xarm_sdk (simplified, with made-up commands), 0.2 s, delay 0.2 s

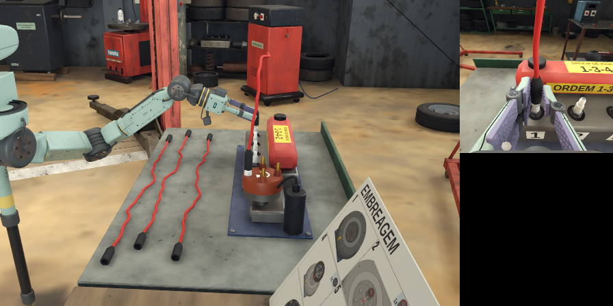R 864 327 145, 94 0 -35, 1 -100 2, 17. Base. Camera 869 -1044 573, -5 92 -38, 100 6 1
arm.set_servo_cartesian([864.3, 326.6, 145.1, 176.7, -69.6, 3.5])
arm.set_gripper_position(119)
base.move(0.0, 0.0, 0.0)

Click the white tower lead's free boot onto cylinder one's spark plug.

arm.set_servo_cartesian([863.8, 326.4, 139.3, 176.0, -69.1, 4.2])
arm.set_gripper_position(0)
